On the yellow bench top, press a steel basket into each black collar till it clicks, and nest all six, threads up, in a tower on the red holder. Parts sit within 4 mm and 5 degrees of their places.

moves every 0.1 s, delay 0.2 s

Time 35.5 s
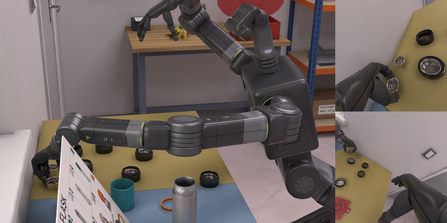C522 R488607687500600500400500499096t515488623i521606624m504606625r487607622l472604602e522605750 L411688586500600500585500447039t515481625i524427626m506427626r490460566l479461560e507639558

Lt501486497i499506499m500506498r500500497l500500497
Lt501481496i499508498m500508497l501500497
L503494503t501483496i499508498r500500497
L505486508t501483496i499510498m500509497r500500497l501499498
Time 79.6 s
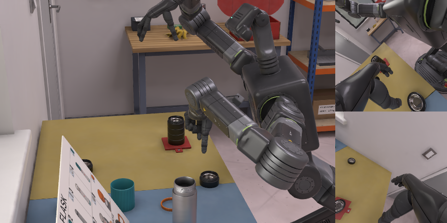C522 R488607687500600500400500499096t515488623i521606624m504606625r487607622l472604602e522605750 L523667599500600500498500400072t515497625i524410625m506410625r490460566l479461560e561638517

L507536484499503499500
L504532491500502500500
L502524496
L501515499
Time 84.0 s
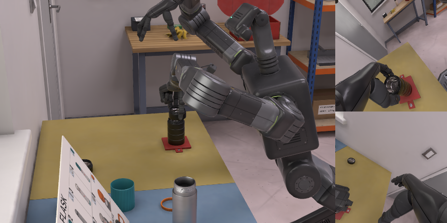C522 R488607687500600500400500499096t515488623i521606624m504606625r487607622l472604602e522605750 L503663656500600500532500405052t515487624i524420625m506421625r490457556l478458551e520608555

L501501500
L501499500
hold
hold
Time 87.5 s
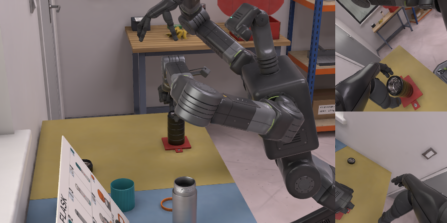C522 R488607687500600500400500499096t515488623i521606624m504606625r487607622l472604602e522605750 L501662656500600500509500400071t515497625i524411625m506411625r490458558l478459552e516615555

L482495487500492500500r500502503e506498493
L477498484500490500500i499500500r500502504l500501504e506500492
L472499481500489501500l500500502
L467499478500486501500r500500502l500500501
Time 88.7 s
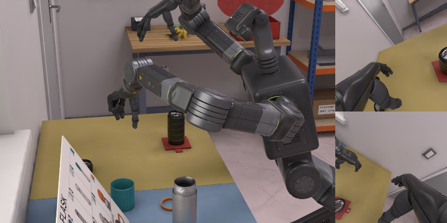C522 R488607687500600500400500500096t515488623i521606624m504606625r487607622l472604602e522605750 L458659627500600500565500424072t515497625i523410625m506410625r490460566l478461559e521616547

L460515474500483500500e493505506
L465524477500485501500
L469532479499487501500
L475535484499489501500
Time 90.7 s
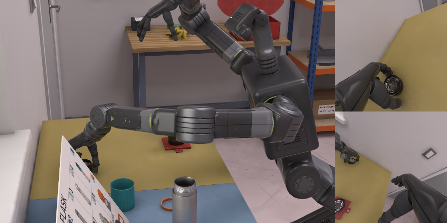C522 R488607687500600500400500500096t515488623i521606624m504606625r487607622l472604602e522605750 L430689609500600500589500455072t515497625i523410625m506410625r490460566l478461559e514628551

Lt500495500i500506500m500506500
Lt500489500i500512500m500511500
Lt500489500i500512500m500512500
Lt500491500i500505500m500505500
Lt500501500
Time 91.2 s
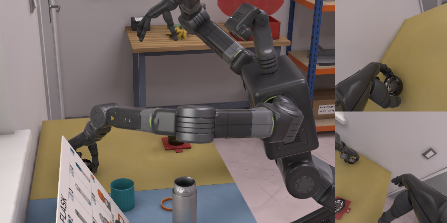C522 R488607687500600500400500499096t515488623i521606624m504606625r487607622l472604602e522605750 L430689609500600500589500455058t515491625i523418625m506417625r490460566l478461559e514628551

Lt501488499i500505500m500505499r500500499l500500499
Lt502477496i499512498m500511497r500500497l501500497
Lt502468494i499515498m500515496
L502495501r500500497
L504488503t502468493i498518497m499517496r500500497l501500498
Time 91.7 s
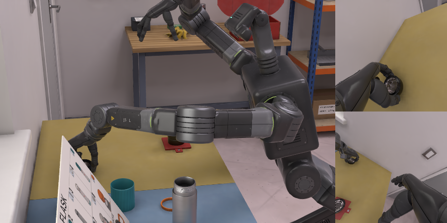C522 R488607687500600500400500499096t515488623i521606624m504606625r487607622l472604602e522605750 L430689609500600500589500455052t515488624i524421625m506420625r490460564l479461558e514628551

L508475505500499500500t502469493i498517497l500500498
L513463508t502471494i498516497m500515496r500500497l500500498e506482500
Re499501500 L519454512500499500500t502473495i499514498m500514497r500500497l500500498e509475501
L525451516500499500500t502475495i499513498m500513497l500499498e511473501
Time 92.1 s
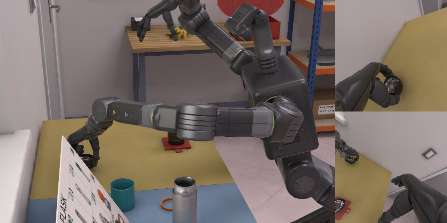C522 R488607687500600500400500500096t515488623i521606624m504606625r487607622l472604602e522605750 L432682610500600500590500456051t515487625i524421625m505421625r490460561l479461555e515626551

L531453520500499500500t501478496i499512498m500511497r500499498l500499498e512475500
L536459523500498500500t501480497i499511499m500510498l500499498e512475502
L541470526500498499500t501481497i499510499r499499498e512476503
L546484529500498499500r499499499l500499499
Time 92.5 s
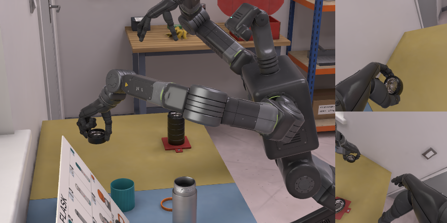C522 R488607687500600500400500500096t515488623i521606624m504606625r487607622l472604602e522605750 L443663617499600500590501457051t515488624i524422625m506421625r491460558l479460553e519615550

L548493531500498500500t501482498m500509498l500499499
L548498531500498500500t501480498m500510498r500498499
L549499532500498499500t501479497i499511498e506480512
L549499532500498499500t501477496m500511497
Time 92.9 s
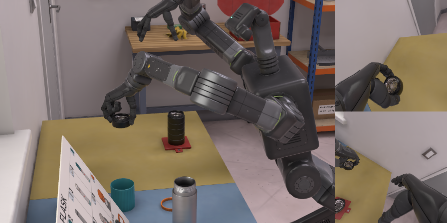C522 R488607687500600500400500499096t515488623i521606624m504606625r487607622l472604602e522605750 L464657631499600500592501461052t515488624i524422626m506421625r490458557l478458551e525605552

L549499531500497500500i499512498
L548499530t502476496
L544499528500498499500
L539499525500498499500
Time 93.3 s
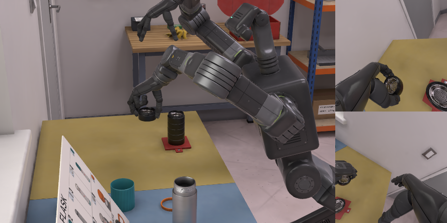C522 R488607687500600500400500499096t515488623i521606624m504606625r487607622l472604602e522605750 L481658642499600500593501464051t515488624i524422625m506421625r490457556l478458551e527598557

L532499521e495494519
L527499517500499500500
L522500513
L517500509
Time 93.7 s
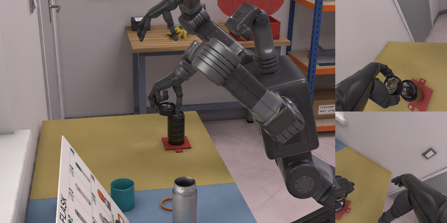C522 R488607687500600500400500500096t515488623i521606624m504606625r487607622l472604602e522605750 L497658653500600500594500466051t515488624i524422625m506421625r490457556l478458551e526592567

L511501506500499499500
L506502503
hold
hold
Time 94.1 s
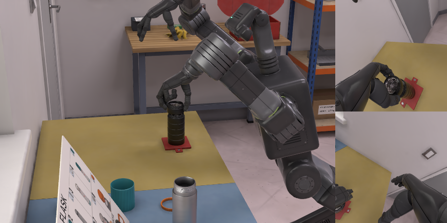C522 R488607687500600500400500499096t515488623i521606624m504606625r487607622l472604602e522605750 L502658656500600500594500467051t515488624i524422625m506421625r490457556l478458551e526590571

hold
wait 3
L501500499
hold
hold
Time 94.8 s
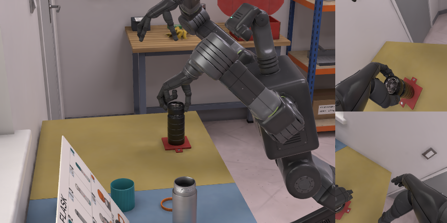C522 R488607687500600500400500499096t515488623i521606624m504606625r487607622l472604602e522605750 L502659656500600500594500467051t515488624i524422625m506421625r490457556l478458551e526590571

hold
L501500500500502500500
L501501500500505500500
L501502500500510501500
L501502500500513501500
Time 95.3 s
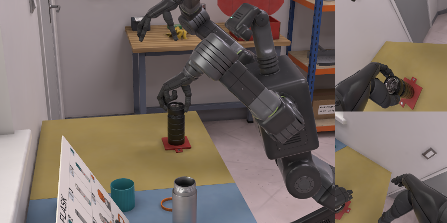C522 R488607687500600500400500500096t515488623i521606624m504606625r487607622l472604602e522605750 L502659656500600500593500464051t515488624i524422625m506421625r490457556l478458551e525591570

L501502499500515500500
L501501499500513500500
L501501499501508500500
hold
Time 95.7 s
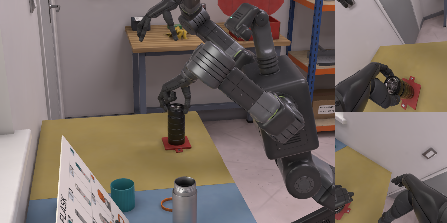C522 R488607687500600500400500500096t515488623i521606624m504606625r487607622l472604602e522605750 L502660656500600499586500449051t515488624i524422625m506421625r490457556l478458551e524594567

L501499500
L501498500500500500500
hold
hold
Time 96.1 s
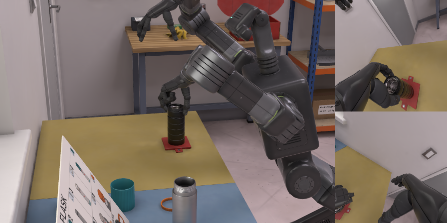C522 R488607687500600500400500500096t515488623i521606624m504606625r487607622l472604602e522605750 L502661656500600500583500445051t515488624i524422625m506421625r490457556l478458551e523596564

L501501500t502483498i498509499m500508499
L501503500t501494500i499503500m500503500
L501503500t500501500i500499500m500499500e500499502
L501502500t499501500i501499500m500499500
L501499500t499501500i500498500m500498500
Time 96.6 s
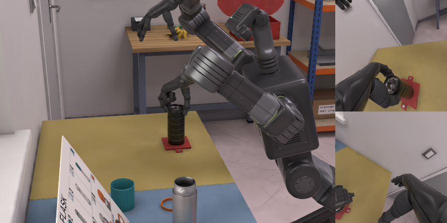C522 R488607687500600500400500500096t515488623i521606624m504606625r487607622l472604602e522605750 L502662657500600500583500445053t516489625i524421625m506421626r490457556l478458551e523596565

L501497499t500502500i500498500m500498500
L501491499t500505500i500494500m500494500r500501501l500501501
L501485500t500509500i500489500m500489500r500502504
L502477500t500509500i500488500m500488500l501502505
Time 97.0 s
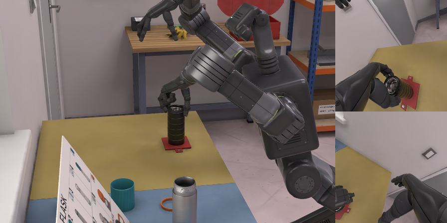C522 R488607687500600500400500499096t515488623i521606624m504606625r487607622l472604602e522605750 L502662657500600500583500445057t515491625i524419625m506419626r490457556l478458551e523596565

L503471498r500501507l501501504
L507467495l501502504
L512469492r500500504l500501504
L516472490r500500502l500500504e507501489
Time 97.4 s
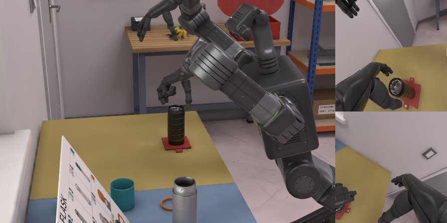C522 R488607687500600500400500500096t515488623i521606624m504606625r487607622l472604602e522605750 L503653656500600500583500445079t515500625i524407626m506406626r490459561l479460555e526594563

L518478488r500500502e506503488
L517486489e504503490
L514491491e503502493
L508495495e500503496
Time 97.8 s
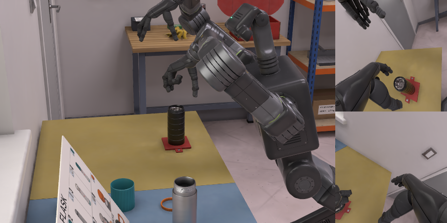C522 R488607687500600500400500500096t515488623i521606624m504606625r487607622l472604602e522605750 L508642653500600500583500445080t515501624i524406626m506405626r490459565l478461559e529594559

L503498498
hold
hold
hold
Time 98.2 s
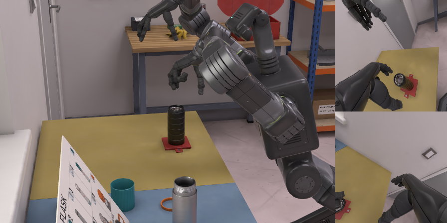C522 R488607687500600500400500500096t515488623i521606624m504606625r487607622l472604602e522605750 L512640650500600500583500445080t515501624i524406626m506405626r490459566l478461560e530594557

hold
hold
hold
hold
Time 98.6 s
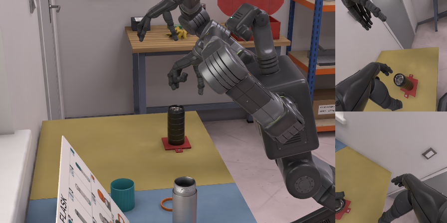C522 R488607687500600500400500500096t515488623i521606624m504606625r487607622l472604602e522605750 L512640650500600500583500445080t515501624i524406626m506405626r490459566l478461560e530594557

hold
hold
hold
hold
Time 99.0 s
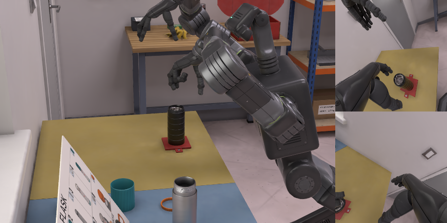C522 R488607687500600500400500499096t515488623i521606624m504606625r487607622l472604602e522605750 L512640650500600500583500445080t515501624i524406625m506405626r490459566l478461560e530594557

done
